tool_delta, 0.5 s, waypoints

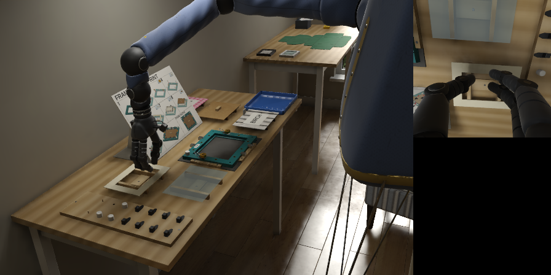R -239 689 1284, 1 100 0, -45 1 -89, 27, tips 0 -26 177, 15 24 178, -15 24 178. Base. Camera 773, -3 43 90, 100 6 0

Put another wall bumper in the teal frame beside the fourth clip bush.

R468705509499499500499t500500500i500500500m500501501 B500500500
